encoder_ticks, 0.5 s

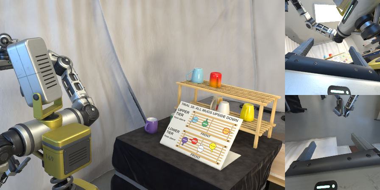R joints 135 11 -91 63 -52 115 -120, 400 -45 424, 0 0 -100, 0 100 0, 110. L joints 15 10 -41 79 155 -99 49, 274 -4 118, -48 -48 74, -87 15 -47, 110. Torso joints 456. Base. Camera -889 671 784, 54 -79 -29, -82 -58 3
3582,2173,1011,2761,1459,3358,684,110,2223,2161,1586,2949,3809,917,2603,110,456,0,0,2048

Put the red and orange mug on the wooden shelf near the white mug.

3582,2173,1011,2759,1458,3358,682,110,2224,2160,1586,2947,3809,917,2603,110,456,46,-2,1989
